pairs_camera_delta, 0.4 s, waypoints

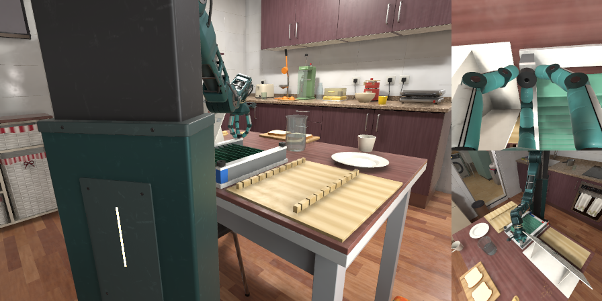R 61 -78 1166, 1 95 32, 15 32 -94, 27, tips 0 -22 154, 19 11 154, -18 11 154. Base. Camera 322, -2 -96 -26

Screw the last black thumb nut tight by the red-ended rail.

position x=+0 y=+0 z=+0 rotation rx=-0.2 ry=-37.5 rz=-12.7 grip=-17 thumb thumb_x=+0 thumb_y=+3 thumb_z=-1 index index_x=-3 index_y=-2 index_z=-1 middle middle_x=+7 middle_y=-5 middle_z=-1 | base forward=+0 left=+0 turn_left=+0.0
